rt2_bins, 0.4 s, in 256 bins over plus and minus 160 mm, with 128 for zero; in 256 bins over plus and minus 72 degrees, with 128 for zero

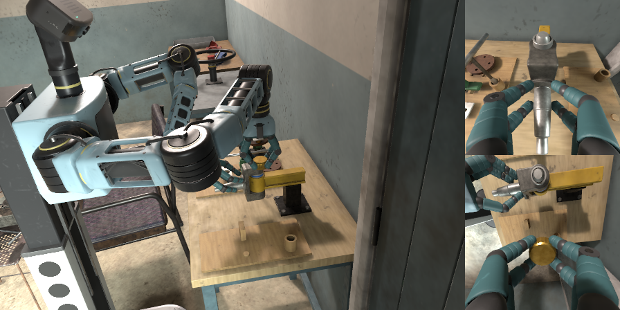R 496 -107 250, 0 0 -100, 99 -15 0, 17, tips 19 -16 130, 19 17 130, -19 17 130, -19 -16 130. L 439 12 127, 79 1 -61, 1 -100 0, 25, tips 18 20 132, 19 -21 131, -19 -21 131, -19 21 131. Base. Camera 325 -910 715, 11 87 -47, 98 -17 -9

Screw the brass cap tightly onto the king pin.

0 135 193 127 128 128 175 250 128 128 128 128 128 128 128 128 128 128 128 128 128 129 128 128 128 128 199 128 128 128 128 128 128 128 129 128 128 127 128 128 128 128
